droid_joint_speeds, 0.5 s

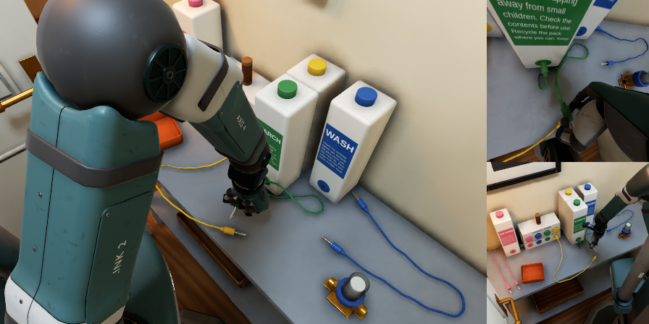R joints -42 27 128 25 65, 309 272 80, -56 24 -80, 73 -32 -61, 3, tips 19 33 107, 18 58 108, 6 45 62. Torso joints 705. Base. Camera 234 -94 760, 16 58 -80, 96 -27 -1

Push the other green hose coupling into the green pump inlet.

[-0.23, 0.07, -0.12, -0.23, -0.93, 1.00, 0.000, 0.000, 0.000, 0.000, 0.000, 0.000, 0.000, 0.000, 0.000, 0.000, 0.000, 0.000, 0.000]
